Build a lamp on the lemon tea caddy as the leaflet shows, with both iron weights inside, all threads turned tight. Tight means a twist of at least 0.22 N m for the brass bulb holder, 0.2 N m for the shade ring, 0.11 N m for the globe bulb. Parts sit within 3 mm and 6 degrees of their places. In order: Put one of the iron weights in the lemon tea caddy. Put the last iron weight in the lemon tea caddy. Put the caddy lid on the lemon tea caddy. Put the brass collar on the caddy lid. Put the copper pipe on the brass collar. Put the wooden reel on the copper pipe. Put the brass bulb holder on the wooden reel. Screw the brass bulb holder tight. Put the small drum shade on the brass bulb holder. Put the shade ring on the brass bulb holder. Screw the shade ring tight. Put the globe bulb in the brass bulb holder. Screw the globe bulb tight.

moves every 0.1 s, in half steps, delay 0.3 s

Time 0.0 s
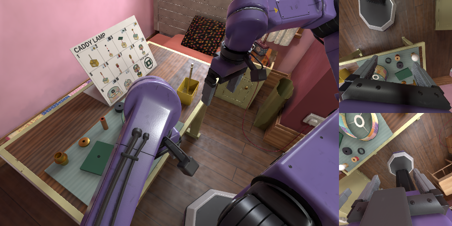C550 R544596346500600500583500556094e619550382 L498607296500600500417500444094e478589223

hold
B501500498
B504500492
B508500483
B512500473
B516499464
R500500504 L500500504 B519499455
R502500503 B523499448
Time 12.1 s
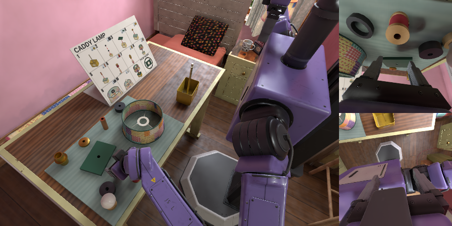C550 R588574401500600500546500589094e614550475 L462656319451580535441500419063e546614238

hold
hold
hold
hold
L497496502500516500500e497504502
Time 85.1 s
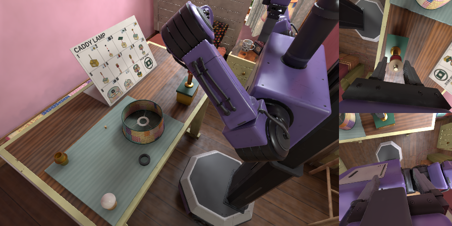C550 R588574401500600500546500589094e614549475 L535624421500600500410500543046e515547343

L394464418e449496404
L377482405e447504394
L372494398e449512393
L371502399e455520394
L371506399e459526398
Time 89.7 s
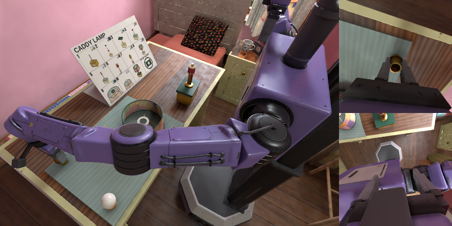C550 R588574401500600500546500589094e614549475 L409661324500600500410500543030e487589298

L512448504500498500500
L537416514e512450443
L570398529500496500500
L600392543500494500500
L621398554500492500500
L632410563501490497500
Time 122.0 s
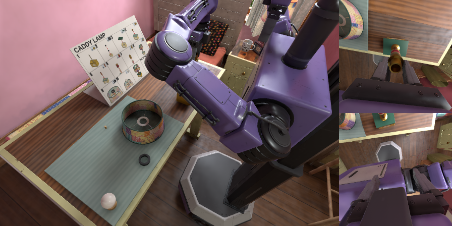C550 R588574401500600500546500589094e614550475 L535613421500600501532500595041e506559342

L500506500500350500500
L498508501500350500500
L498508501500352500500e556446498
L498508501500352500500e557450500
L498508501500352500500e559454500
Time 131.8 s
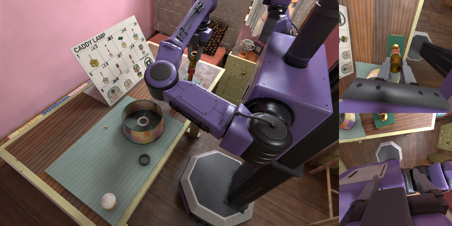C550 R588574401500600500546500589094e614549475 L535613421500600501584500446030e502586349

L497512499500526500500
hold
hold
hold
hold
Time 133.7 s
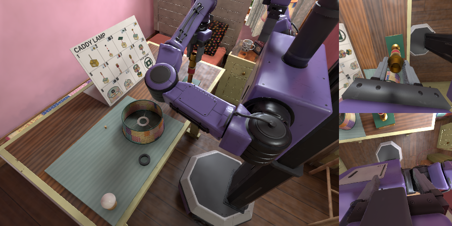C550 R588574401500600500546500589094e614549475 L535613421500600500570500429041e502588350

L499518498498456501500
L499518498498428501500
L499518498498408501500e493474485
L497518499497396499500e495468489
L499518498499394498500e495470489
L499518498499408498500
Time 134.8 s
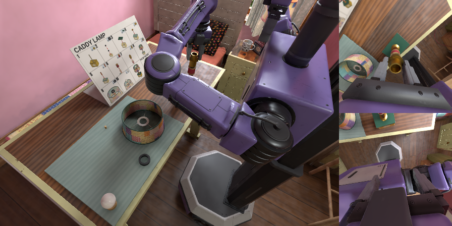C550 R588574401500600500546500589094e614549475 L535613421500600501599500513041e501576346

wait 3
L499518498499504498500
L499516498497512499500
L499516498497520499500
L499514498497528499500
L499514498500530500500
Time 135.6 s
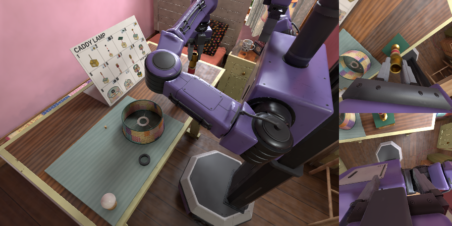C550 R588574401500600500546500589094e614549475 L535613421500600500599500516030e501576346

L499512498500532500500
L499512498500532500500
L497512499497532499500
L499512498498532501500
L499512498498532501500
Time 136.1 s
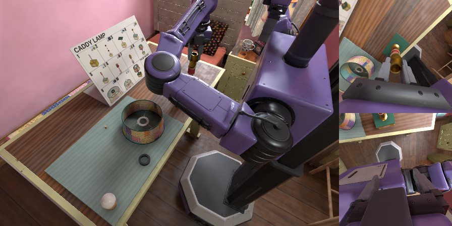C550 R588574401500600500546500589094e614549475 L535613421500600500600500497030e501578347

L499514498500532500500
L497514499497532499500
L497512499498532501500
L497512499498532501500
L497512499500532500500
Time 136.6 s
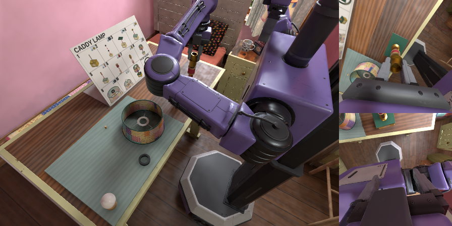C550 R588574401500600500546500589094e614549475 L535613421500600500597500475030e501580347

L497512499500530500500
L497514499498530501500
L497512499498532501500
L497512499498532501500
L497514499500532500500
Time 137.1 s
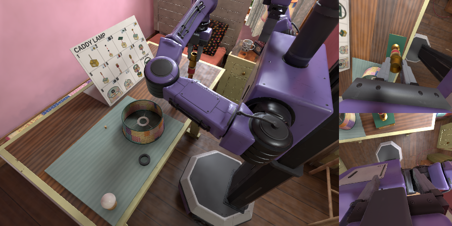C550 R588574401500600500546500589094e614549475 L535613421500600500589500455030e501583348

L497514499498532501500
L497512499498532501500
L497512499498532501500
L497512499498532501500
L497514499498532501500
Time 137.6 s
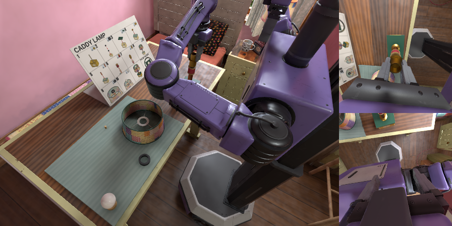C550 R588574401500600500546500589094e614549475 L535613421500600500577500437030e502585349

L497514499498532501500
L497512499498530501500
L497512499498530501500
L497512499498528501500
L497512499500522500500
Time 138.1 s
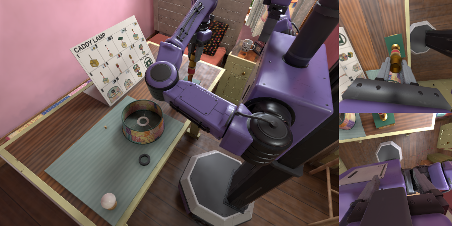C550 R588574401500600500546500589094e614549475 L535613421500600500562500421030e502587349

hold
hold
hold
L498500501
hold
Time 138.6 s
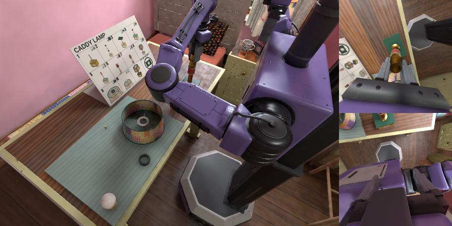C550 R588574401500600500546500589094e614549475 L535613421500600500549500413030e502588350

hold
hold
hold
L500500500500500500511
hold
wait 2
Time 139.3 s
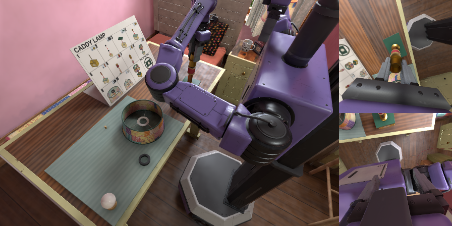C550 R588573401500600500546500589094e614549475 L535613421500600500549500413030e502588350

L499504498500490500500
L499514498500468500500
L497518499498440501500
L497520499498414501500e494476490
L497520499498394501500e493466485
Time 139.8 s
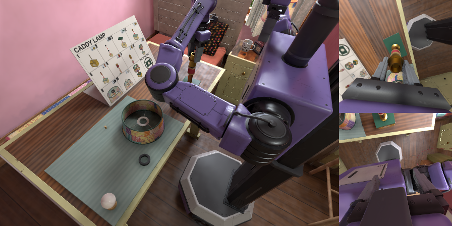C550 R588574401500600500546500589094e614549475 L535613421500600500551500414041e502588350

L497518499500384500500e494466487
L497518499499388498500
L497518499499406498500
L499520498497432499500
L499520498498462501500
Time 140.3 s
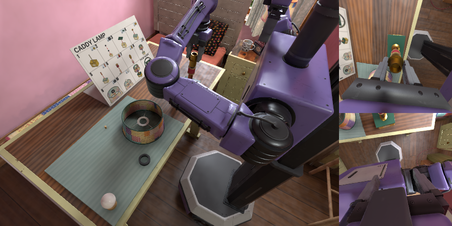C550 R588574401500600500546500589094e614549475 L535613421500600500592500461041e501580347

L500520500498482501477
hold
L498520501
hold
hold
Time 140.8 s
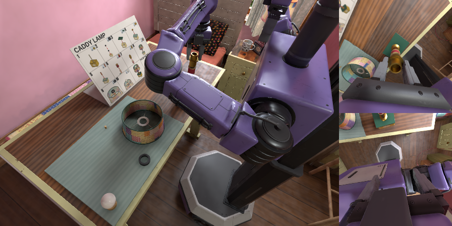C550 R588574401500600500546500589094e614549475 L535613421500600500600500499030e501575346

hold
L498518501497506499500
L498516501497514499500
L498514501497524499500
L498514501499528498500
L498514501500530500500
L498512501500532500500
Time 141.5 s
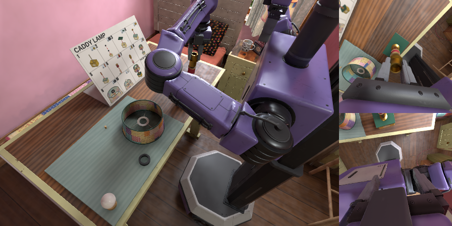C550 R588574401500600500546500589094e614549475 L535613421500600500600500493030e501575346

L498512501498532501500
L498512501498532501500
L498514501500532500500
L498514501500532500500
L498512501498532501500
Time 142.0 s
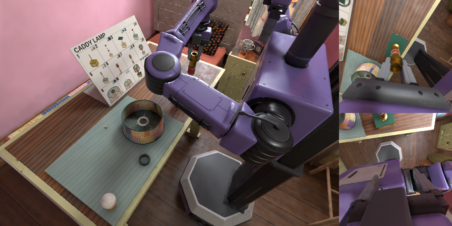C550 R588574401500600500546500589094e614549475 L535613421500600500596500472030e501578347

L498512501498532501500
L498512501500532500500
L498514501500532500500
L498514501498532501500
L498512501498532501500
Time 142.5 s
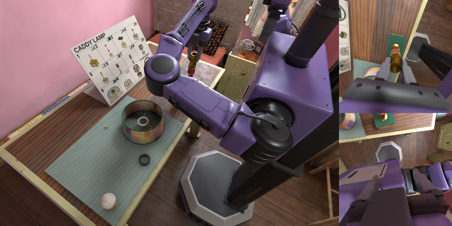C550 R588574401500600500546500589094e614549475 L535613421500600500588500452030e501580347

L498512501498532501500
L498512501500530500500
L498512501500530500500
L498514501500530500500
L498512501498532501500
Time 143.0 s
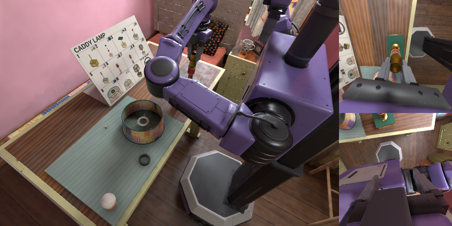C550 R588574401500600500546500589094e614549475 L535613421500600500575500434030e501582348

L498512501498532501500
L498512501498532501500
L498512501500532500500
L498514501500532500500
L498514501500532500500
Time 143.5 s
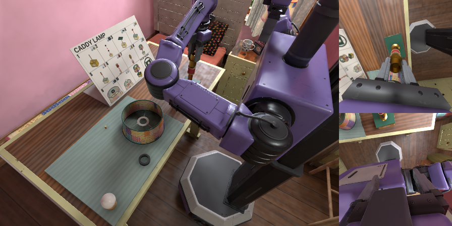C550 R588574401500600500546500589094e614549475 L535613421500600500559500420030e502584349

L498512501498532501500
L498512501498532501500
L498512501498532501500
L498512501500532500500
L498512501500526500500
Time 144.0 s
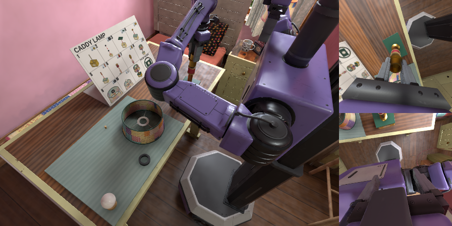C550 R588574401500600500546500589094e614549475 L535613421500600500540500408030e502587349

L498512501500518500500
hold
hold
hold
L498500501500500500511
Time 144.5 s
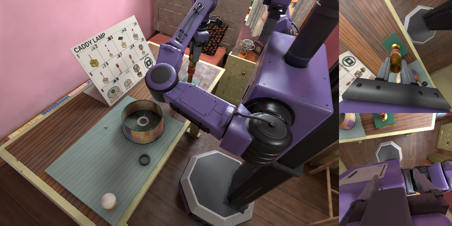C550 R588574401500600500546500589094e614549475 L535613421500600500525500403030e502588350

hold
hold
hold
L499498498500498500500
L499498498500476500500
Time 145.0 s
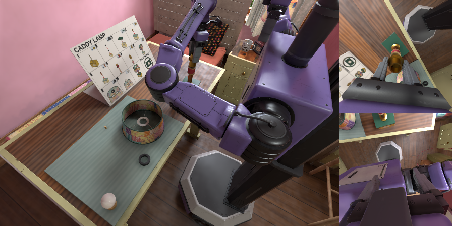C550 R588574401500600500546500589094e614549475 L534613421500600500525500403041e502588350

L500498500500446500500
L500500500500408500500
L500500500500380500500e495446484
L500500500500362500500
L500500500500356500500e500440486
L500498500500354500500
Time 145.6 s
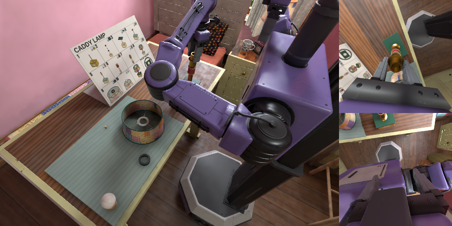C550 R588574401500600500546500589094e614549475 L534613421500600500554500416041e501582348

L500500500500354500500
L500500500500354500500e510434482
L500500500502354499500
L500498500502354499500e516440485
L500498500501354502500
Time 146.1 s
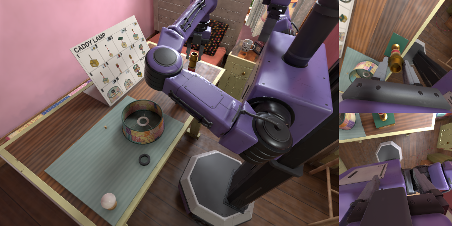C550 R588574401500600500546500589094e614549475 L535613421500600499600500502041e502568345

L500500500500354500500
L500500500500354500500e533434489
L500500500500354500500
L499500498500354500500e540442492
L499498498500354500500
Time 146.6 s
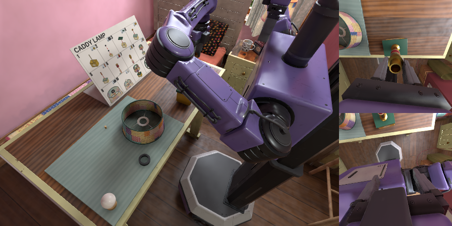C550 R588574401500600500546500589094e614549475 L535613421500600500549500587041e507555342

L499498498500354500500
L500498500500354500500e553444498
L500500500500354500500
L500500500500354500500
L500500500500354500500e566456503
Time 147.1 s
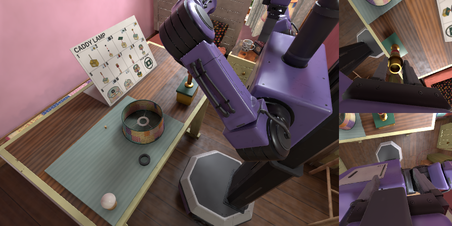C550 R588574401500600500546500589094e614549475 L534613421500600500449500586041e517542340

L500500500500354500500
L500498500500354500500
L500500500500354500500e561474507
L500500500500354500500e538484504
L500500500500354500500e510496501
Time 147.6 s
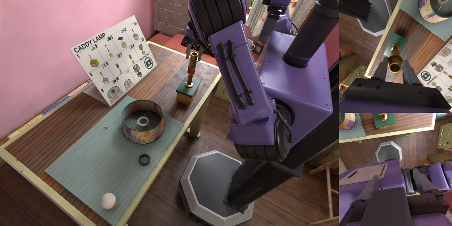C550 R588574401500600500546500589094e614549475 L535613421500600500400500500041e530533341

L499500498500354500500e500500500
L499500498500354500500e496502500
L500500500500356500500e497502499
L500498500501374502500e500500500
L500500500500398500500e497502499
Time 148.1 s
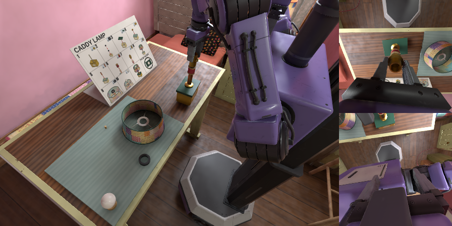C550 R588574401500600500546500589094e614549475 L534613421500600500449500414041e535532342

L500500500500436500500
L500500500500468500500
hold
hold
hold
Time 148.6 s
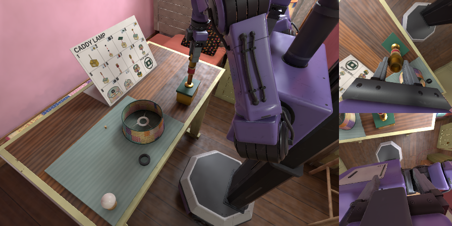C550 R588574401500600500546500589094e614549475 L534613421500600499523499403041e535532342

L502498499
L501496497500500500477
hold
hold
L502496499
